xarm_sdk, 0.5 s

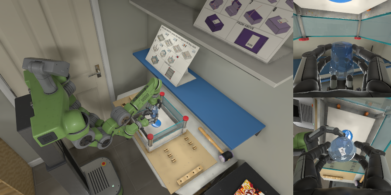R 616 -75 243, 0 1 -100, 97 24 0, 57, tips 19 -35 146, 18 38 146, -18 36 146, -18 -36 146. L 612 -76 190, 97 25 -7, -25 97 0, 45, tips 19 30 146, 18 -31 146, -18 -35 146, -18 35 146. Base. Camera 117 -812 1240, 36 61 -70, 86 -51 0
right.set_servo_cartesian([615.5, -75.1, 243.1, 179.7, -0.5, 103.8])
right.set_gripper_position(384)
right.move_thumb(18.9, -35.5, 145.8)
right.move_index(18.4, 37.6, 145.9)
right.move_middle(-18.4, 36.3, 146.1)
right.move_ring(-18.4, -36.2, 145.7)
left.set_servo_cartesian([612.0, -75.9, 190.5, -178.4, 86.2, -164.0])
left.set_gripper_position(303)
left.move_thumb(18.7, 29.9, 146.1)
left.move_index(18.4, -31.0, 146.3)
left.move_middle(-18.4, -35.4, 146.2)
left.move_ring(-18.4, 35.2, 146.2)
base.move(0.0, 0.0, 0.0)

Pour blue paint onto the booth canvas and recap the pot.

right.set_servo_cartesian([615.4, -75.9, 236.4, 179.7, -0.5, 103.8])
right.set_gripper_position(282)
right.move_thumb(17.4, 1.6, 131.8)
right.move_index(26.4, -15.4, 121.9)
right.move_middle(-10.4, -15.7, 120.1)
right.move_ring(-10.4, 15.8, 121.7)
left.set_servo_cartesian([612.0, -76.0, 190.5, -177.2, 86.1, -162.9])
left.set_gripper_position(203)
left.move_thumb(18.6, 1.8, 135.2)
left.move_index(18.4, 10.0, 128.4)
left.move_middle(-18.4, 7.3, 129.8)
left.move_ring(-18.4, -6.8, 130.0)
